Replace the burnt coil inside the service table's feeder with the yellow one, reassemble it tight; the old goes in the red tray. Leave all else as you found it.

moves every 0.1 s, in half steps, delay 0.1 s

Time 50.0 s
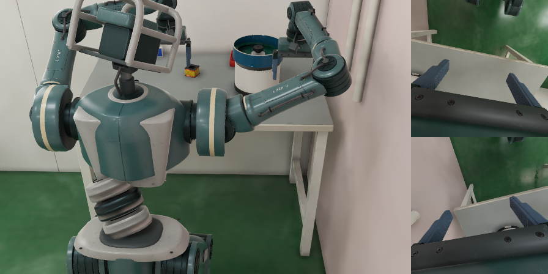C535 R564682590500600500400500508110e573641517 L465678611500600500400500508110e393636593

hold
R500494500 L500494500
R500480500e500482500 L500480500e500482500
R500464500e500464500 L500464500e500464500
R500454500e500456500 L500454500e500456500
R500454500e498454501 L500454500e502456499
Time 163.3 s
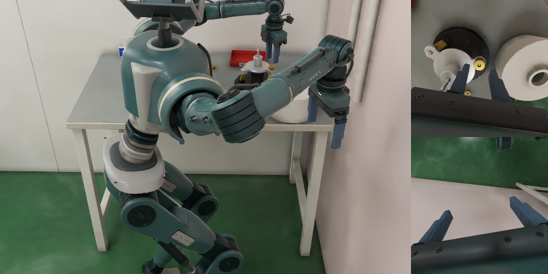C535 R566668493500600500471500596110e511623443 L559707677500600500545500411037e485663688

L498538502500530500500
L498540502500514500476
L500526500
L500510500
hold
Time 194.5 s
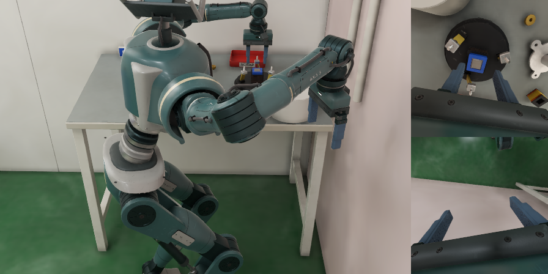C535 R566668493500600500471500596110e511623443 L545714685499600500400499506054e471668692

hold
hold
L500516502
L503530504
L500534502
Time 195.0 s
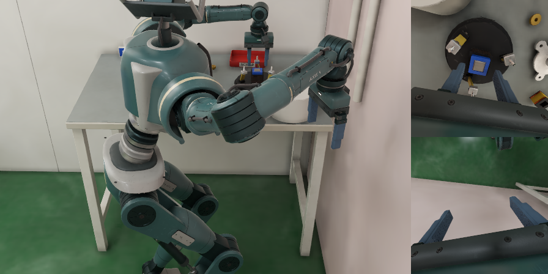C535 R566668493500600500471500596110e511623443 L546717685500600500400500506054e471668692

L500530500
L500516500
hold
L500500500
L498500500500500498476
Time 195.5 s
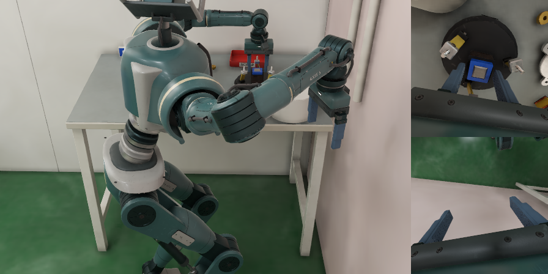C535 R566668493500600500471500596110e511623443 L546723686500600500400500506054e471670692

hold
L500500500500500500500
hold
hold
hold
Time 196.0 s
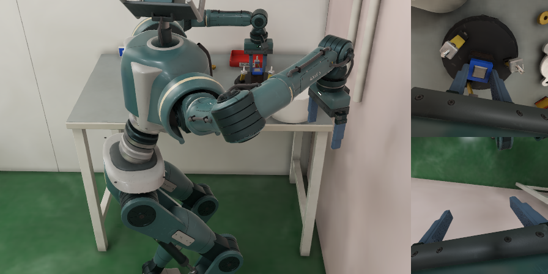C535 R566668493500600500471500596110e511623443 L546723686501600500400501506039e471670692

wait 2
L500492500
L500486500
L500478500
L500470500
L500462500
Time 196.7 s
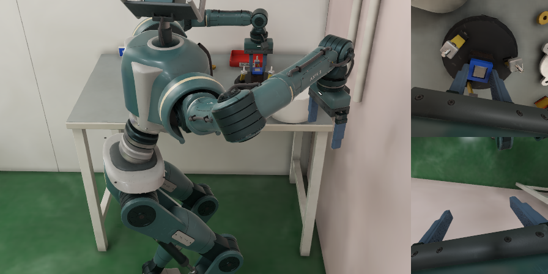C535 R566668493500600500471500596110e511623443 L546721686501600500400501506038e471670692

L500478498
L500490500
L500496500
hold
hold
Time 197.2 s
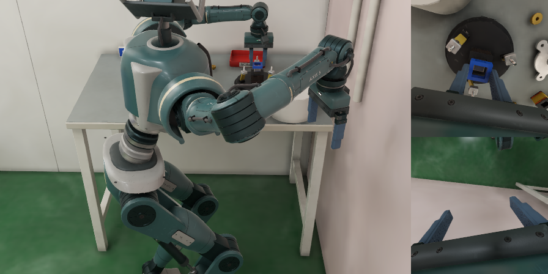C535 R566668493500600500471500596110e511623443 L546716686500600500400500506038e471669692

L486488511
L470476524
L450476538
L436486549
L431514554
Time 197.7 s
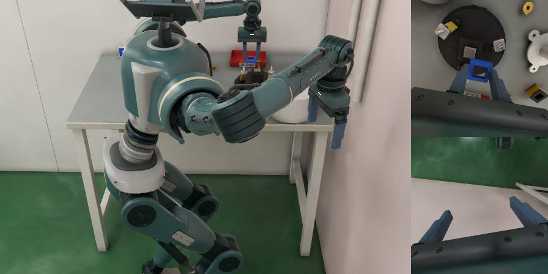C535 R566668493500600500471500596110e511623443 L538712692501600500400501506038e465667693

L432542552500500502500
L438562547
L443568543
L445570543
L449568540
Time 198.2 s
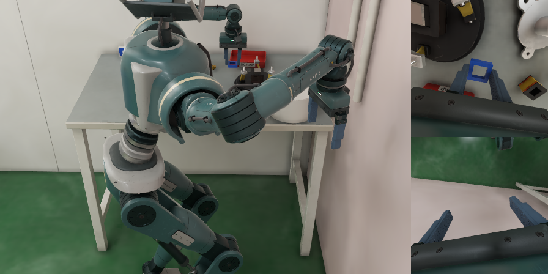C535 R566668493500600500471500596110e511623443 L521726705500600500400500506038e448665694

L461560530
L475552517
L485546509
L494538503
L500522500
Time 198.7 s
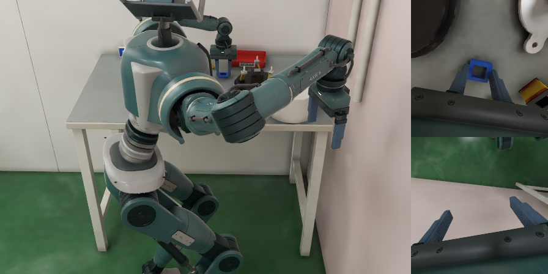C535 R566668493500600500471500596110e511623443 L513741711500600500400500506038e443665693

hold
hold
hold
L500502502
hold
L500502500
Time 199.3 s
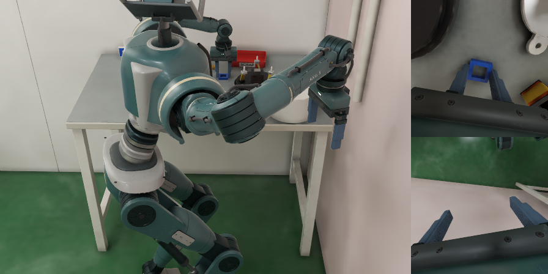C535 R566668493500600500471500596110e511623443 L513742711500600500400500506038e444665693

hold
L500500500
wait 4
L500500500500500500515
hold
hold
hold
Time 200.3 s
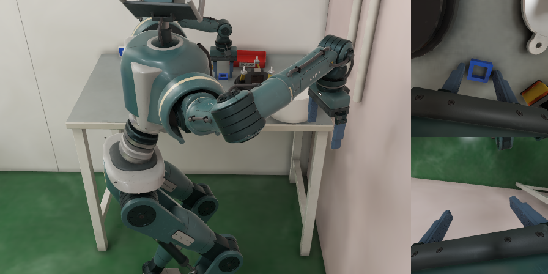C535 R566668493500600500471500596110e511623443 L513742712500600500400500506053e444665693

L500490500
L502470498
L511450492500500500510
L525438481
L538430472
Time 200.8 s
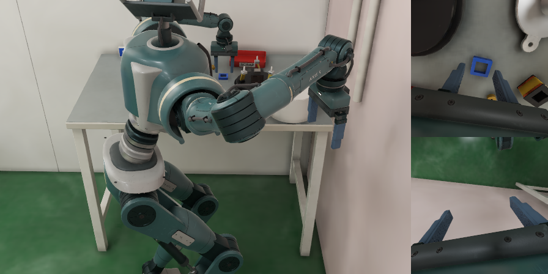C535 R566668493500600500471500596110e511623443 L515734710500600500400500506058e443664693

L546422465
L553422459
L557422457
L562438453
L573460445
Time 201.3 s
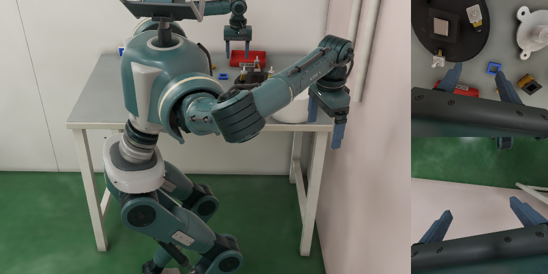C535 R566668493500600500471500596110e511623443 L528713699500600500400500506063e452665694

L576488441
L574514441e573512490
L556534455
L526546479
L505538495
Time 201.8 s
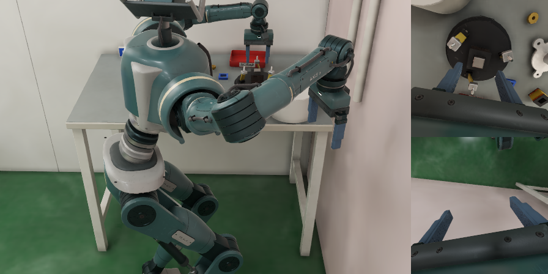C535 R566668493500600500471500596110e511623443 L546715685500600500400500506063e471669692

L498518502
hold
L500500500
hold
L500508500
L500522500
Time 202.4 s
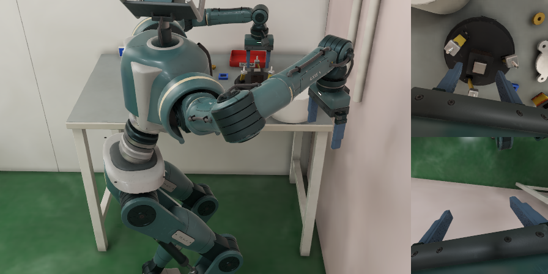C535 R566668493500600500471500596110e511623442 L546718685500600500400500506063e472671692

L500532500
L500536500500498500500
L500536500
L498532500
L500522500
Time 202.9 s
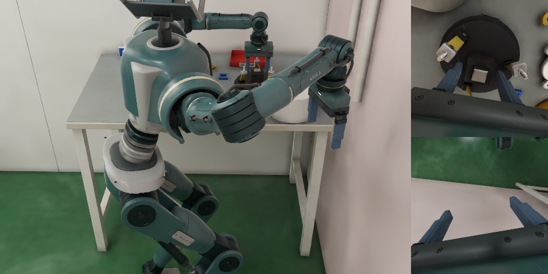C535 R566668493500600500471500596110e511623442 L546727686500600500400500505063e471673691

hold
hold
L500500500500500498476
hold
hold
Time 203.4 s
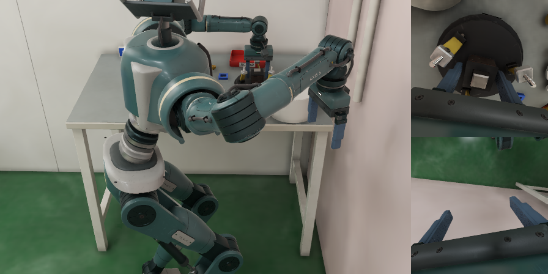C535 R566668493500600500471500596110e511623442 L546730686500600500400500505061e471674691

hold
hold
hold
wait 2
L500480500
L500460500
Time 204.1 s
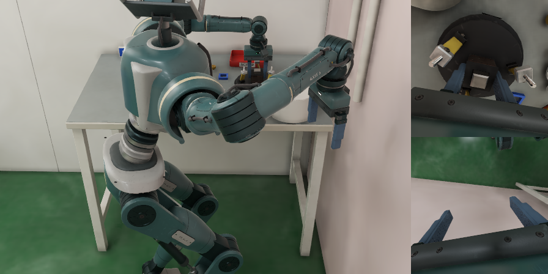C535 R566668493500600500471500596110e511623442 L546729686500600500400500505049e471674691

L500440500500500500500
L498428502
L491418516
L477422531
L461442552
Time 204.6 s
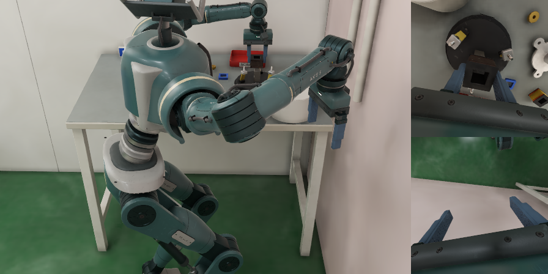C535 R566668493500600500471500596110e511623442 L545711688500600500400500505049e471670692

L448468569
L442482578
L440486579
L440486579
L443488574502500502500
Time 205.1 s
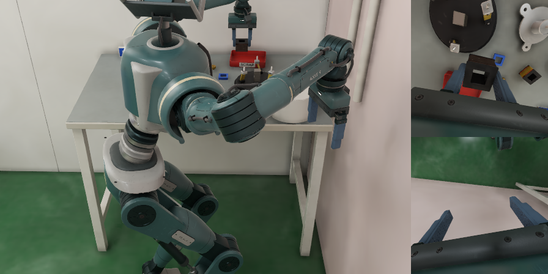C535 R566668493500600500471500596110e511623442 L530704707501600499400501505049e458665694

L456490557
L471492538
L484494521
hold
hold
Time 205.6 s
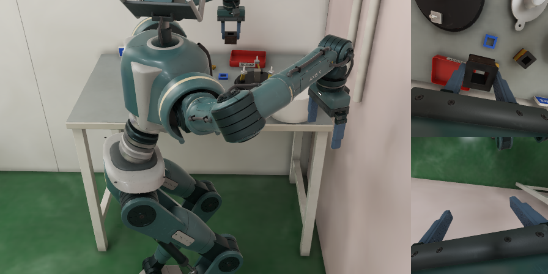C535 R566668493500600500471500596110e511623442 L521702719500600500400500505049e451663694

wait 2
B500500499
B502502489
B506505474
B508507464
L502500500 B507506467
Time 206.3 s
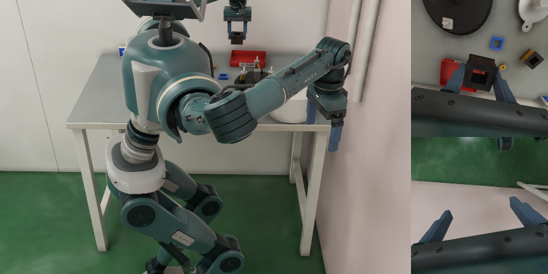C535 R563668489500600500476500597110e508623442 L530702718500600500401500510049e457663695

B504503482
hold
hold
hold
hold
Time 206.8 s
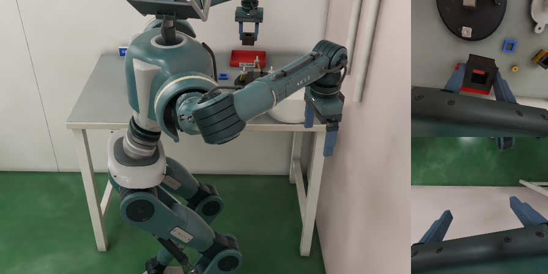C535 R561668486500600500481500598110e502623441 L539702716500600500401500515049e467663698

hold
L496508516500498500500
L493520533500496500500
L492534550500494500500
L490544564500492500500
L489550568500492500500
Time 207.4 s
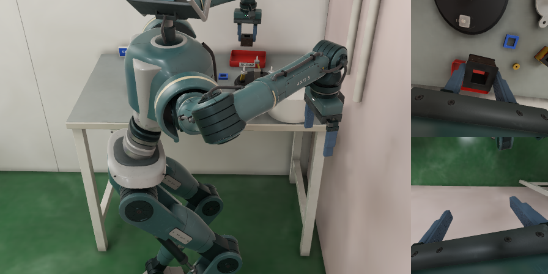C535 R561668486500600500481500598110e502623441 L537707722500600500401500512049e467664697

L489552568500492500500
L488552566502492501500
L488550560502492501500
L493540546500494500500
L495526531500496500500
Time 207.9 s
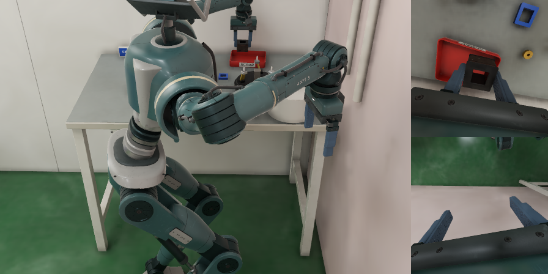C535 R561668486500600500481500598110e502623441 L535722741500600500400500504049e474668697

L498510515502498499500
L499502504
hold
hold
L509514503500512500500
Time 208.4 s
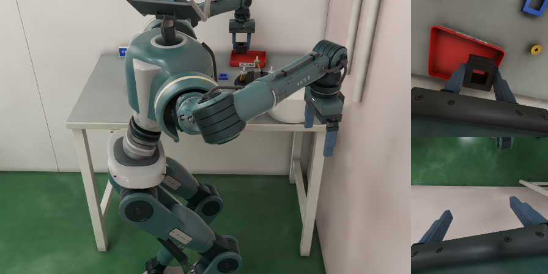C535 R561668486500600500481500598110e502623441 L534726745500600500400500502049e476669696

L517530508500520500500
L512542507500516500500
L503546503500506500500
L500542500
L499530498
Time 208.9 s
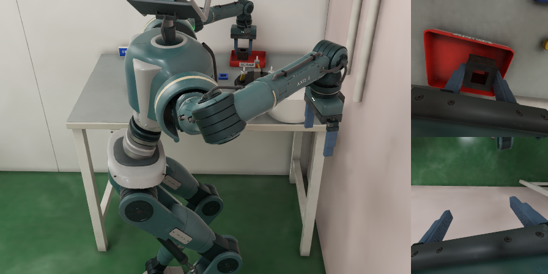C535 R561668486500600500481500598110e502623441 L536735746500600500401500513049e482673694

L499516498
L500502500
hold
hold
L500502500501500502514
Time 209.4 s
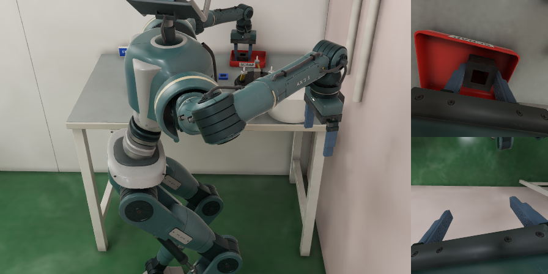C535 R561668486500600500481500598110e502623441 L536739746500600500401500513049e482675694

hold
L500502500500500500500
hold
hold
hold
L500488500
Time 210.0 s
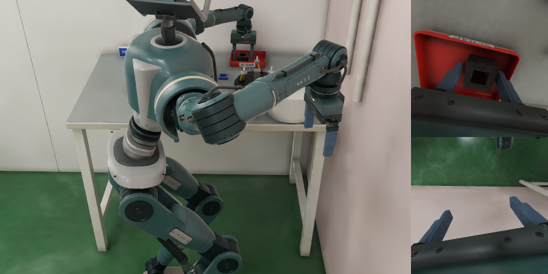C535 R561668486500600500481500598110e502623441 L536739746500600500401500513063e483675694

L500468500
L493454498
L483448492500502500500
L461456482500508500500
L435474469500512500500
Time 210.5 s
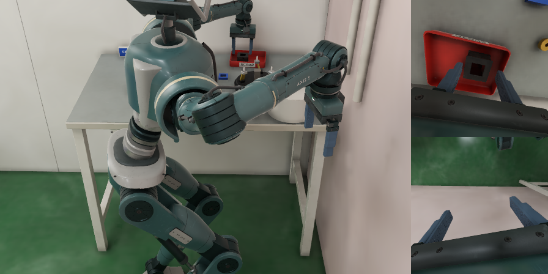C535 R561668486500600500481500598110e502623441 L534730745500600500401500513063e478671695

L418486462498516501500
L412488455498516501500
L412492455498516501500
L410496456498516501500e409438481
L408502456498518501500e415442473
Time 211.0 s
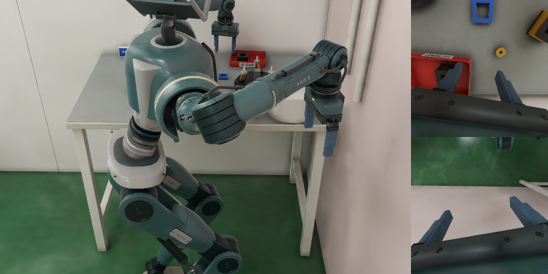C535 R561668486500600500481500598110e502623441 L513725735500600501404500527063e450658696

L410506456498518499500e422450469
L410508458498516501500e431450464
L413510459498516501500e436452460
L423510464498514501500e450462465
L444508473498510501500e460480472
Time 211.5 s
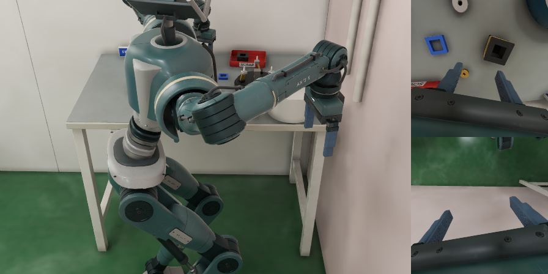C535 R561668486500600500481500598110e502623441 L488727723500600500409500542063e429643687

L466506483498506501500e478488483
hold
hold
hold
hold
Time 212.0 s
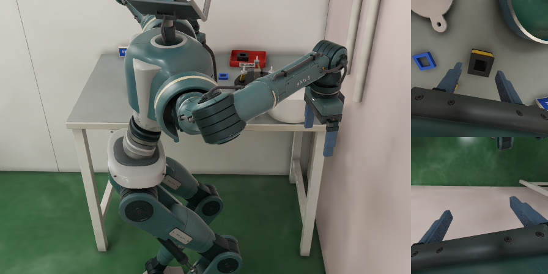C535 R561668486500600500481500598110e502623441 L480728719500600500412500547063e424640683

L499514502
L497530503500498500500
L496540501
L498540501
L500534500
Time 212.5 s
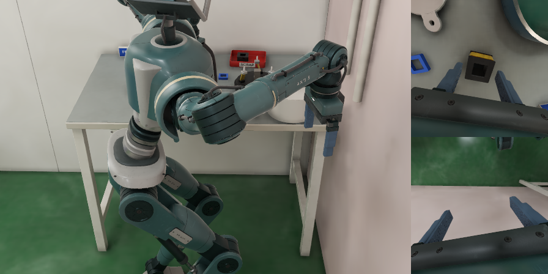C535 R561668486500600500481500598110e502623441 L480735720500600500411500546063e425641684

L500528500
L500516500
hold
L500500500
L500500500500500500477
hold
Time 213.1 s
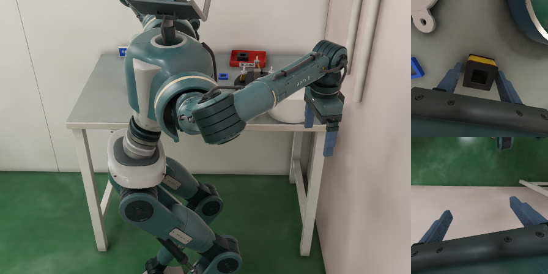C535 R561668486500600500481500598110e502623441 L480740720500600500411500546063e427643686

hold
hold
hold
hold
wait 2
Le493508498
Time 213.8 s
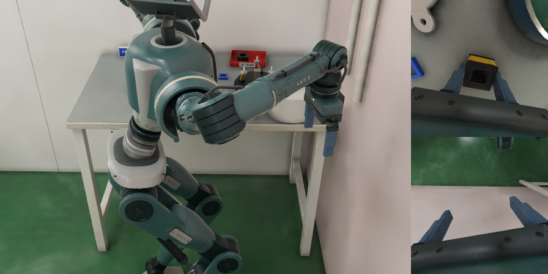C535 R561668486500600500481500598110e502623441 L480740720500600500411500546049e427643686

Le484522496
Le480530496
Le482530495
Le484528494
Le484532494
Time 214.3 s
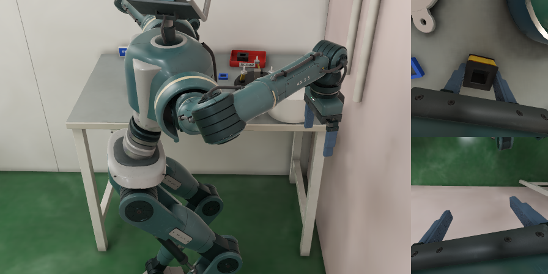C535 R561668486500600500481500598110e502623441 L480740720500600500411500546049e424648685

Le484536494
L500500500502500499500e486534494
Le485534492
Re498504501 L500500500e488538493
Re499500498 Le492532494
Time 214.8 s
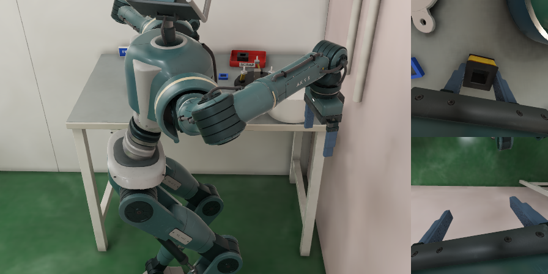C535 R561668486500600500481500598110e502623441 L480740720500600500411500546049e419658683

hold
hold
hold
hold
L502478499
L508454498
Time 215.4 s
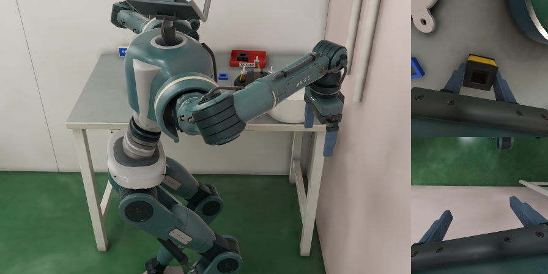C535 R561668486500600500481500598110e502623441 L480740720500600500411500546049e418662683

L530446487
L553450474
L573454464
L584458459e548506528
L588458457e558508533
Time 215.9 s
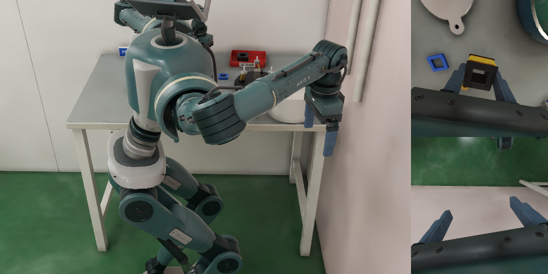C535 R561668486500600500481500598110e502623441 L490727715500600500411500546049e422660685

L588458457
L587458456
L588458457
L588458457
L589458457
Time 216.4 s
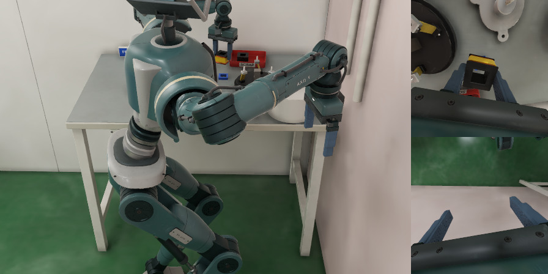C535 R561668486500600500481500598110e502623441 L514716703500600500411499546049e440661694

L588462457
L589464457
L593470454
L593478454
L593484454e595486491
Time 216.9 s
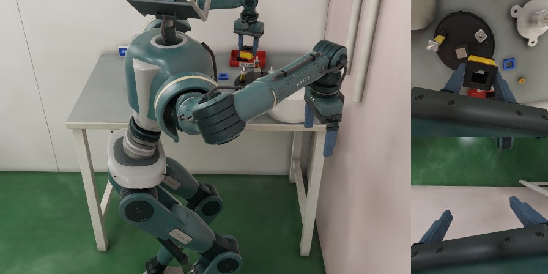C535 R561668486500600500481500598110e502623441 L539706691499600500411499546049e465659698

L589486457e587484485
L571488464
L549490475
L526492488
L507498496
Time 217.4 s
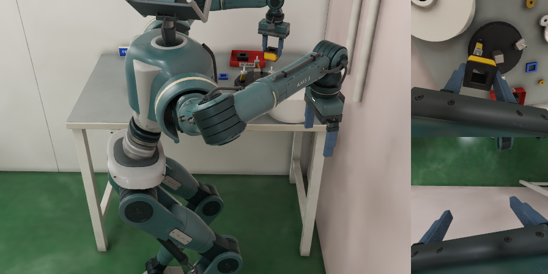C535 R561668486500600500481500598110e502623441 L560702680499600500411499546049e487656694

hold
hold
hold
hold
B499499505
B496496518
